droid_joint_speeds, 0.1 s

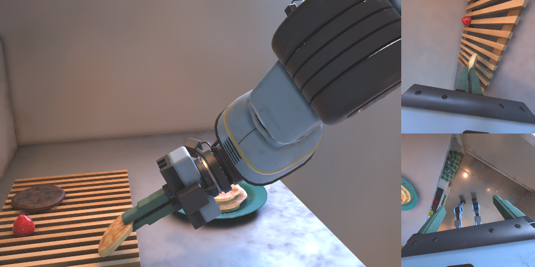R joints 97 30 -80 109 -94 98 -101, 421 -99 1027, 0 0 -100, 0 -100 0, 110. L joints 72 73 -100 113 -2 -83 33, 433 531 883, 58 68 -45, -29 -33 -90, 4. Torso joints 486. Base. Camera 14 923 1204, 57 -76 -31, -80 -60 -1

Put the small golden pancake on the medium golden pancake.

[0.00, 0.00, 0.00, 0.01, 0.00, 0.00, 0.00, 0.00, 0.10, 0.11, 0.10, 0.04, 0.11, 0.07, -0.18, 0.94, 0.000, 0.000, 0.000, 0.00]
